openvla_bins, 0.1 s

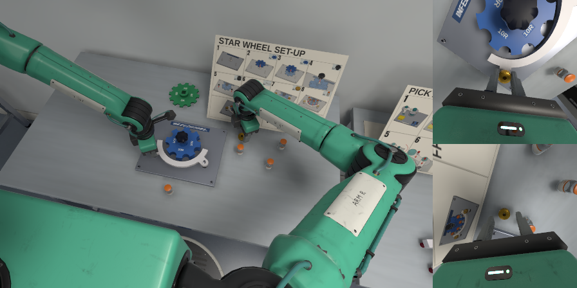R 95 -40 912, 0 47 88, 35 83 -45, 50. L -216 19 867, -1 47 88, 32 84 -45, 26. Base. Camera 825, 1 -47 -88

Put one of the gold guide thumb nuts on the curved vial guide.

128 128 128 128 128 128 115 128 128 128 128 128 128 102 128 128 128
